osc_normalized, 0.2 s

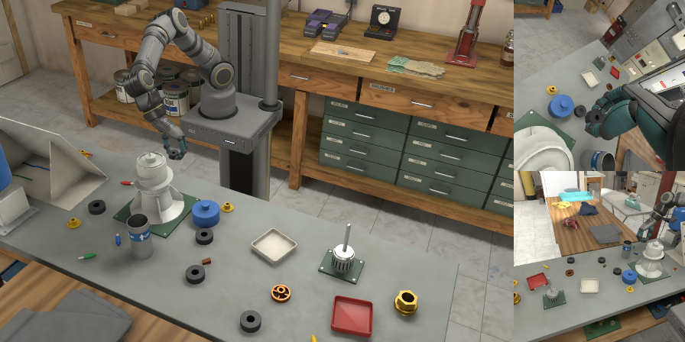R 504 113 251, 1 -9 -100, 8 99 -9, 22, tips 13 22 104, 20 55 105, 5 57 105. Base. Camera 1407 796 1014, -73 -34 -60, -44 90 2

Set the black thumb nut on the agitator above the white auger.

[-0.001, -0.187, 0.067, -0.003, 0.001, 0.413, 0.83, 0.000, 0.000, 0.000, 0.000, 0.000, 0.000, 0.000, 0.000, 0.000, 0.000, 0.000, 0.000]
